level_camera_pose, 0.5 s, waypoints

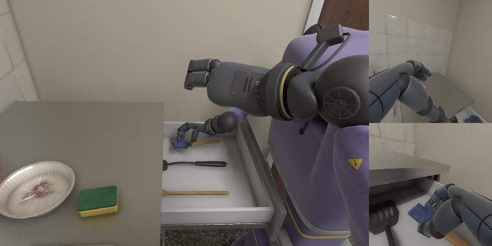R 22 667 818, -53 82 -23, -54 -12 83, 30, tips 19 13 106, 26 58 107, 7 58 107. L 67 195 380, -5 63 78, 98 20 -10, 83, tips 17 11 104, 26 -92 107, 7 -92 107. Camera 729, 2 58 82, 100 -4 0
R506667455447582477446488583030t500500500i500500500m500500500 L517549345495563578598520490083t500500500i500500500m500500500

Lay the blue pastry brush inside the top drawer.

R501676457447582477446488583014t498509499i500494498m500497499
